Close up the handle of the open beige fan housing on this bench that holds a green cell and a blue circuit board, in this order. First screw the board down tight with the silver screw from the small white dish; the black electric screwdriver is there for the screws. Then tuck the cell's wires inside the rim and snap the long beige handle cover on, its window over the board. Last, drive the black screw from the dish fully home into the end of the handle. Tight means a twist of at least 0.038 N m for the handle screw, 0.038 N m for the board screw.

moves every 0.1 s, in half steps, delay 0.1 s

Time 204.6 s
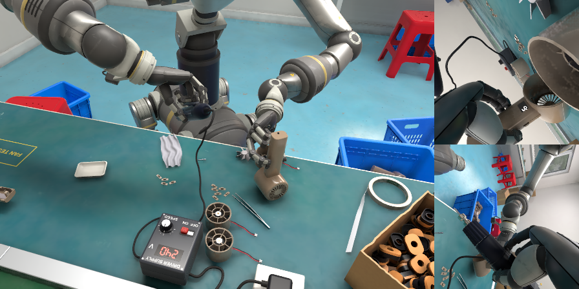C541 R490596386540583462577492563011t513523606i519562605m503531552r487558602l477555591e394538428 L534615374540519410591502541026t513482605i520443605m504443605r492464547l482465543e597595473

R496546516526514520500
R497548514526514520500
R497548512526516522500
R497548514526516522500e513594495
R497548514526516522500e520586494
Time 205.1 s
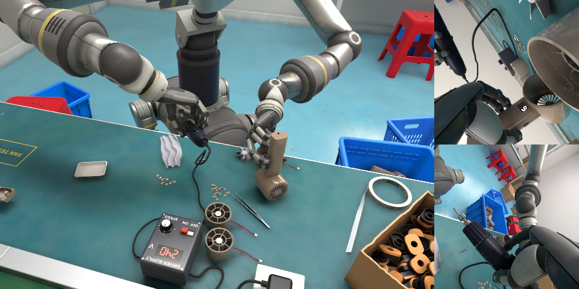C541 R488609390518596479586495551011t512523606i519562605m503531552r487558602l477555591e397557426 L534615374540519410591502541026t513482605i521443606m504443605r492464547l482465543e597595473

R497552514528514523500e522570493
R499550512524514520500
R502560511519510515500 Lt502472490m501512495
R505566505512506509500
R508558502505502505500
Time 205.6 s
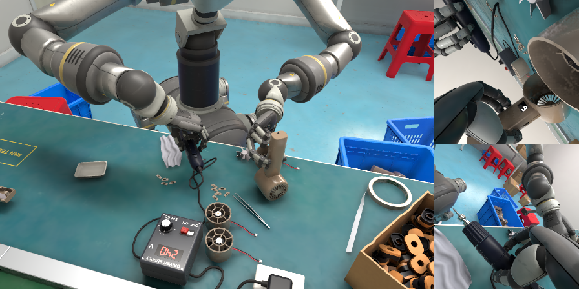C541 R487625393501600498591500541011t512523606i519562605m503531552r487558602l477555591e402573425 L534615374540519410591502541026t513481605i521443606m505443605r492464547l482465543e596594473

R506544501
R504522501
hold
R500498500
hold
hold
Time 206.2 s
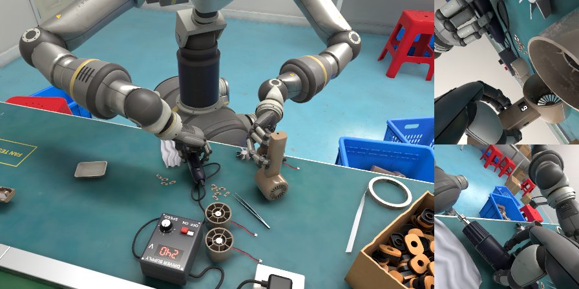C541 R488631394500600498591501541011t512523606i519562605m503531552r487558602l477555591e404577425 L534615374540519410591502541026t513481604i521442606m505442605r492464547l482465543e596595473

R500502500498502500500
R502508502497502497500
R502508502495500497500
R502506502
R502506500496500499500
hold
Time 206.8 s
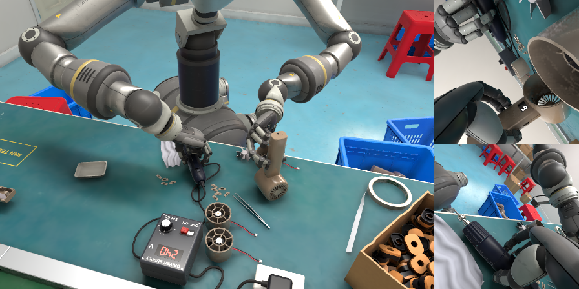C541 R489633394502600495592500540011t512523606i519562605m503531552r487558602l477555591e404577426 L534615374540519410591502541026t513481604i521442606m505442605r492464547l482465543e596595473

R500502500
hold
R500500500
Rt501529489l500501501
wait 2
Rt498495499i500510500r499510500l500511500
Rt500482499i500512500r500511501l501513499
Rt502480499i500513500r501512501l502513499
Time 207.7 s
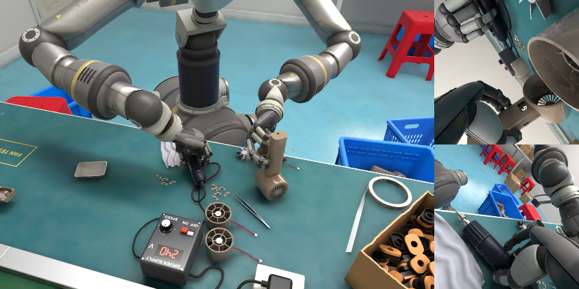C541 R489634394502600494592501540014t513522605i519565606m503531552r487562602l477562592e403577426 L534615374540519410591502541026t513481604i521442606m505442605r492464547l482465543e596595473

R500502500t502484499i500505500r500510500l501508499
Rt500493499i500498500r499502499l499503500 Lt504472491i498515495m499513495
Ri500495500r499499499
Rt498500500i500495500r499497500
hold
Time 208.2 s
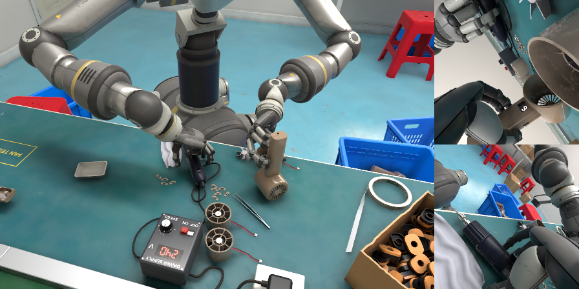C541 R489634394502600494592501540034t513504604i519570606m503531552r486570602l477571592e404577426 L534615374540518410591502541026t513482605i521443605m505443605r492464547l482465543e596595473

Rt499500500
Rr500499500
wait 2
R500486500 L500496500
R500470500 L500490500502498500500e506488491
R498448500t500502500r501500500 L498482502510496509500e508476483
R492434498t500504500i499501500r502500500 L496476501522492519500
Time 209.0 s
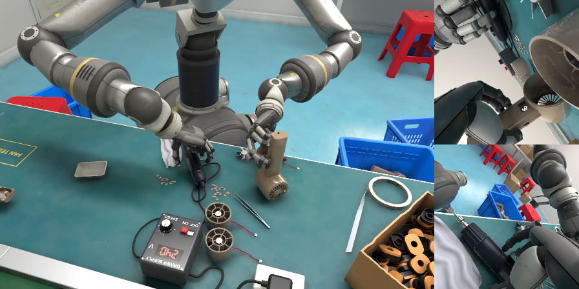C541 R489630394502600494592501540034t512504604i519569606m503531552r486570602l477571592e402574425 L534614374541520411591502542026t514482605i521443605m505443605r492464547l482465543e597592471

R475426494t500505500r502500500 L496476501527490525500
R457428492t500505500r502500500l500501500 L494482501529490525500
R443432489 L496490499529490525500
R437438488 L496494501527490525500
R439446488 L496498501527490525500
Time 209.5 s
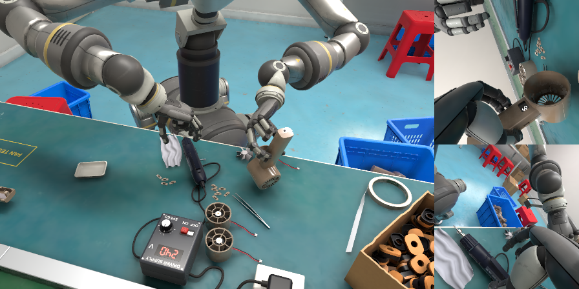C541 R480613392502600494592501540028t513509604i518570606m503531552r489570602l477572592e396556426 L533610374541547422586509550026t514482605i521443605m505443605r492464547l482465543e598586467

R449454488t500501500 L496500499529490525500
R469472493 L498504498529488525500t502471490i497515495
L498504500530488523500
L496508499528490523500e497484487
L498508498527490525500
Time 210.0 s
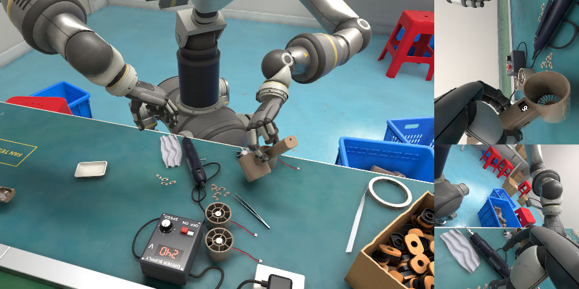C541 R470603390502600494592501540027t513510604i518570606m503531552r489570602l477572592e395531429 L532612375532576444577513563026t513482605i520443605m505443605r492464547l482465543e596582463

L498512500529490525500
L498514500529490525500
L498516500527490525500
L498518500527490525500
L498520498527490525500
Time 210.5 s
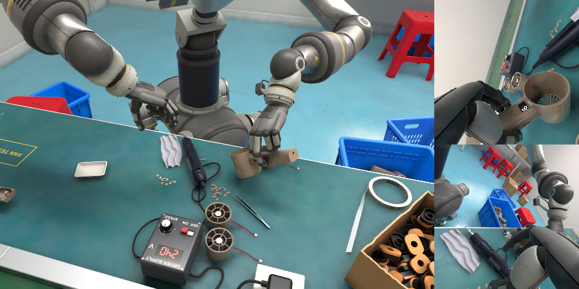C541 R470603390502600494592501540027t513510604i518570606m503531552r489570602l477572592e395531429 L531616376519592466568513572026t513482605i520443605m505443605r492464547l482465543e595581462

L498522498527490525500
L498524498529490525500
L498526500529490525500t502472490m500512495
L500526500527490525500
L500526500527490525500
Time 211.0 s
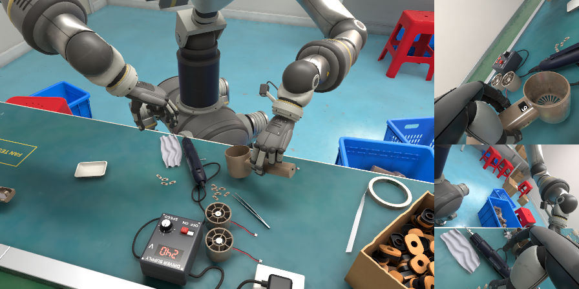C541 R470603390502600494592501540027t513510604i518570606m503531552r489570602l477572592e395531429 L530623376496600495558507581026t513482605i520443605m505443605r492464547l482465543e591584460

L498526498527490525500
L498524500530488523500
L500520500530488523500
L500516500526490522500
L500518500515494514500
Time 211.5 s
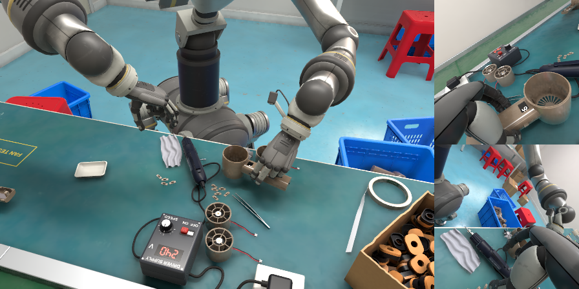C541 R470603390502600494592501540027t513510604i518570606m503531552r489570602l477572592e395531429 L529629377473594519549497587026t512482605i520443605m505443605r492464547l482465543e585587459

L500518500505498505500e497502497
L500514500
R500500500 L502510498
L500508500
L500504500
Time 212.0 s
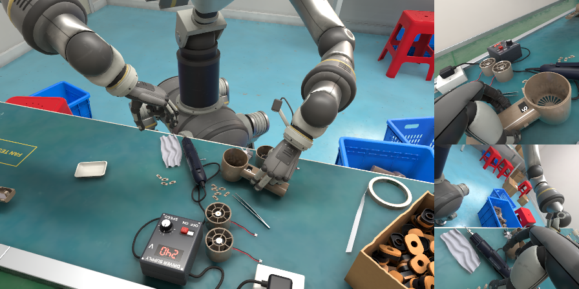C541 R470603390502600494592501540027t513510604i518570606m503531552r489570602l477572592e395531429 L529632377469592522547495588026t512482605i520443605m505443605r492464547l482465543e585588459

hold
hold
Lt501485497i499507498m500506498
Lt500499500i500500501m500501500
Lt500501500i500499500m500499500
hold
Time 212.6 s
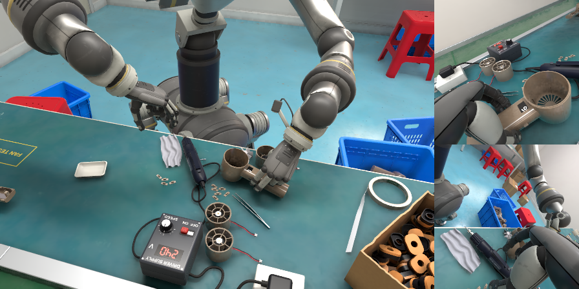C541 R470603390502600494592501540027t513510604i518570606m503531552r489570602l477572592e395531429 L528632377469592522547495588029t512483605i520442606m506442605r492464547l482465543e585588459

Lt500500499i500499500m500499500
Li500499500m500499500
Lt500504500i500495500m500495500
Lt500506500i500493500m500493500r500501504l501502502
Lt500504500i500495500m500495500r500501503l500502504
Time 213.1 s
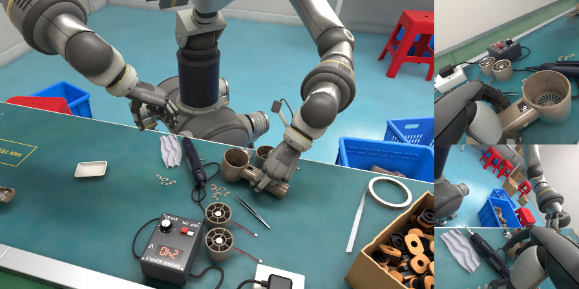C541 R470603390502600494592501540027t513510604i518570606m503531552r489570602l477572592e395531429 L528633377469592522547495588032t512485604i520440606m506440605r492464547l482465543e585588459

Lt500501500r500502506l500501503
Lr500501504l500500505
Lt500499501r500501504
Lt500499500
hold
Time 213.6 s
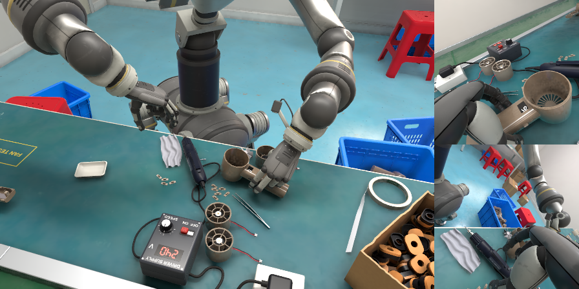C541 R470603390502600494592501540027t513510604i518570606m503531552r489570602l477572592e395531429 L528633377469592522547495588041t512488604i520435606m506435605r492466554l482467549e585588459

L500494498r500500501
L502484498
L505464497
L510444494
L516430500
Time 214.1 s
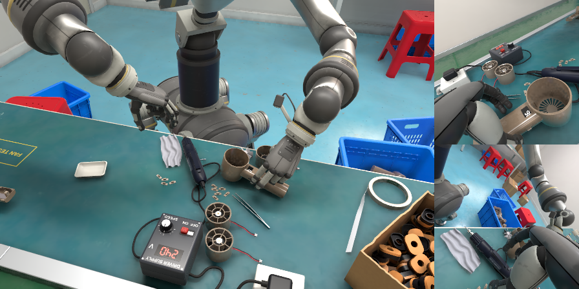C541 R470603390502600494592501540027t513510604i518570606m503531552r489570602l477572592e395531429 L530626376469592522547495588040t512487604i520435606m506435605r492466555l482467549e586585458

L527428514
L539436534
L546448550
L550458561e565488546
L551460563
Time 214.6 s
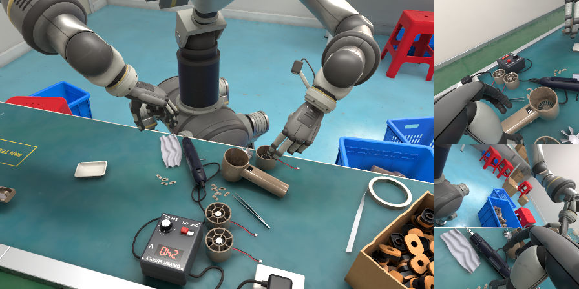C541 R470603390502600494592501540027t513510604i518570606m503531552r489570602l477572592e395531429 L538611384469592522547495588040t512487604i520435606m506435605r492466555l482467549e596581463

L548462558
L543466553
L530476538
L514488518
hold
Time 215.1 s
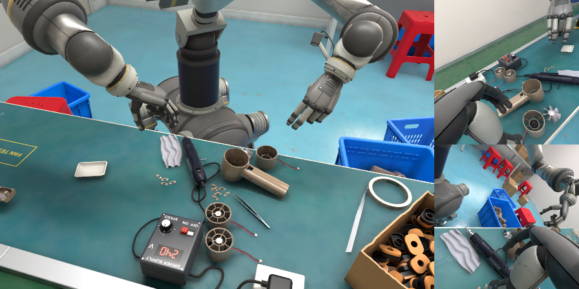C541 R470603390502600494592501540027t513511604i518570606m503531552r489570602l477572592e395531429 L549602397469592522547495588040t512487604i520435606m506435605r492466555l482467549e610578475

L500500500
hold
hold
hold
hold
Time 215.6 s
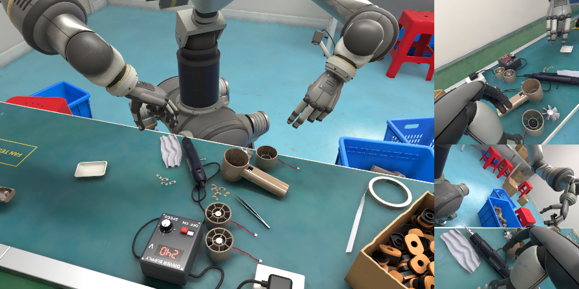C541 R470603390502600494592501540027t513511604i518570606m503531552r489570602l477572592e395531429 L549602397469592522547495588040t512487604i520435606m506435605r492466555l482467549e610578475

hold
hold
hold
hold
hold
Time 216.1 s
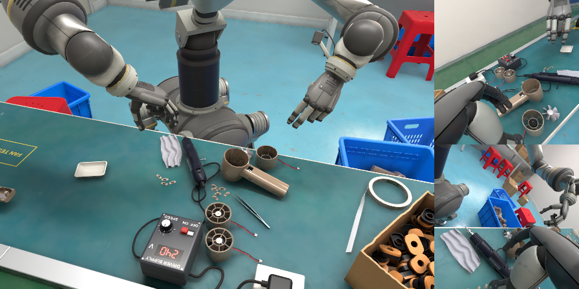C541 R470603390502600494592501540027t513511604i518570606m503531552r489570602l477572592e395531429 L549602397469592522547495588040t512487604i520435606m506435605r492466555l482467549e610578475

done
